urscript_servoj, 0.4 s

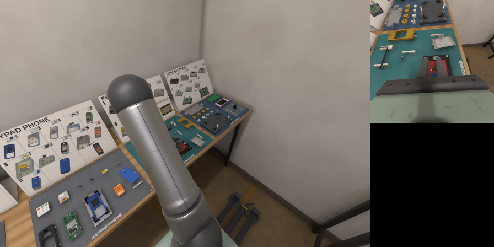R joints 4 37 -11 126 -87 46 -23, 432 -278 64, 0 -82 -58, -100 0 0, 18. Torso joints 511. Base. Camera -7 92 706, 54 -51 -67, -69 -72 0
servoj([0.0659, 0.6403, -0.1990, 2.1919, -1.5239, 0.8086, -0.3981])
rq_move(213)
set_torso([0.511])
set_base([0.000, 0.000, 0.0000])

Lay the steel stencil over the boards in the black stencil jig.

servoj([0.1653, 0.5799, -0.2610, 2.2184, -1.6907, 0.6776, -0.4076])
rq_move(176)
